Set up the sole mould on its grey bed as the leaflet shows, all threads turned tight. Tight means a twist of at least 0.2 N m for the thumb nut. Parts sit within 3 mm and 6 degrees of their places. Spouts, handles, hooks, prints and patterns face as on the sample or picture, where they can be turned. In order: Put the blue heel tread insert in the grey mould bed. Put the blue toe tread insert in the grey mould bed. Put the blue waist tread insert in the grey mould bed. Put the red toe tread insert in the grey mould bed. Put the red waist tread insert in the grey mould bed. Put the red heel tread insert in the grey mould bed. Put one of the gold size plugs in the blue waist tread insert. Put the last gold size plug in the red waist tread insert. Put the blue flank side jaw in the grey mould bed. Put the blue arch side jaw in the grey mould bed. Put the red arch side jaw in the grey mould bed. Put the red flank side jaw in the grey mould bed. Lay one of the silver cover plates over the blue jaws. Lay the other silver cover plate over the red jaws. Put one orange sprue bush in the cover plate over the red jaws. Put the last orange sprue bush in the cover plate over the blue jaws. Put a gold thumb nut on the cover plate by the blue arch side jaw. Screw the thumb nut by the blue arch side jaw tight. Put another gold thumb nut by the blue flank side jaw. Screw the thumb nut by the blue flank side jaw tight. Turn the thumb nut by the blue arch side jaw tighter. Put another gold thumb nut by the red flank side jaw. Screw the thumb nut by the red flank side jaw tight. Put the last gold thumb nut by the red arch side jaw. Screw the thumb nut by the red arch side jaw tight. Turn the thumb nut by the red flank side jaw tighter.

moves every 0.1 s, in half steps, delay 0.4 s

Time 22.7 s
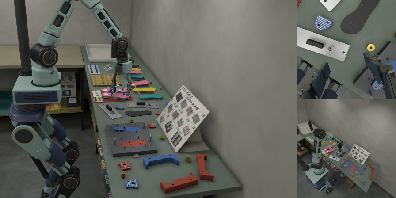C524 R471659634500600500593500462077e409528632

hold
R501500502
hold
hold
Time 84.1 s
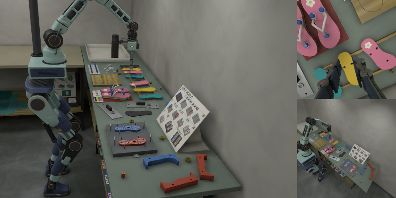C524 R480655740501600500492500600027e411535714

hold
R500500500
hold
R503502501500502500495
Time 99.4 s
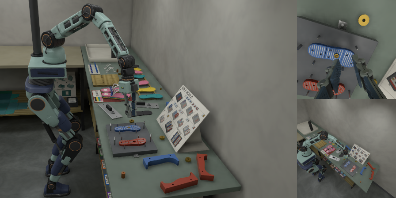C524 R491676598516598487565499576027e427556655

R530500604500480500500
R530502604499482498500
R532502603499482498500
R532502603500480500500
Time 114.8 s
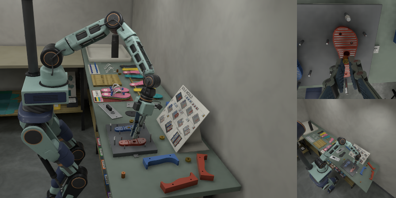C524 R496685556476596486550499414012e463560611

hold
R501498497
R500498494503500501500
R500498494
R498498494503500501500
R499502498
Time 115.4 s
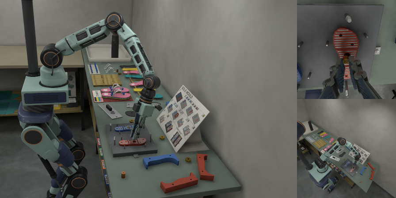C524 R496686556477596486550499414012e464561611

R500508500
R500512500
R500512500
R500510500
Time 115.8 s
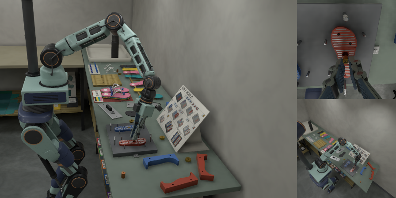C524 R496685555476596487550501414012e464561609

R500510500
hold
R500500500
hold
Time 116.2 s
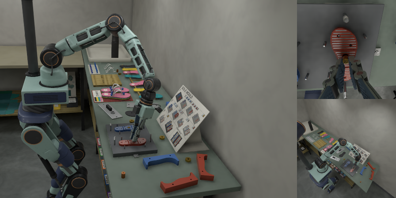C524 R496688555476596487550501414012e465562609

hold
hold
hold
hold
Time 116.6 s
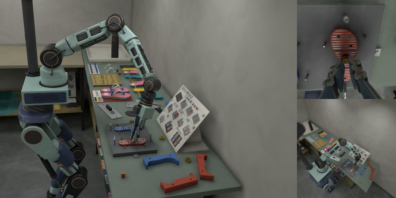C524 R496688555476596487550501414012e465563609

R500502500
R501504502
hold
R498506501
hold
R497506499
hold
R499506498
R501506497
R502506499
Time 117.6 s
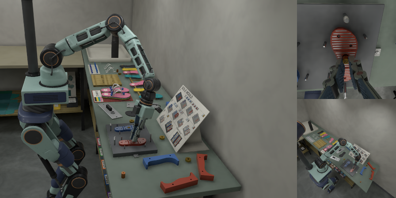C524 R496688555476596487550501414012e465563609

R503506501
hold
R501506502
R500506500
hold
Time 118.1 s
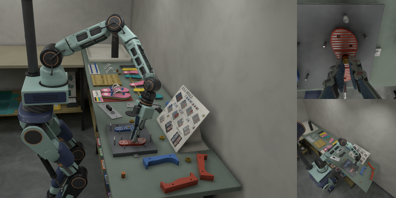C524 R496688555476596487550501414012e465563609

hold
hold
R500508500
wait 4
R498500501
R498492501
R500490500
hold
hold
hold
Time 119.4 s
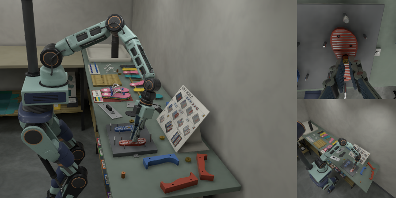C524 R496688555476596487550501414012e465563609

hold
R500498500
R500496500
R500500500
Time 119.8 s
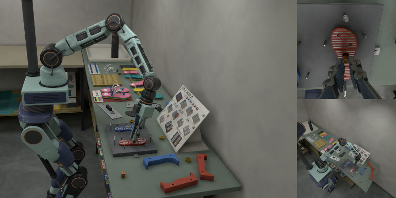C524 R496687555476596487550501414012e464562609

R500506500
R500510500
R500510500
R501510502
R501508502
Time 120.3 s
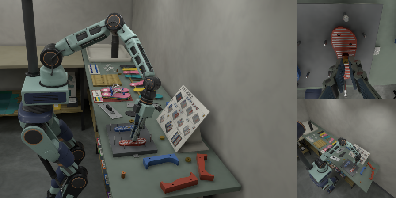C524 R496687555476596487550501414012e464562609

R500500500
hold
hold
hold
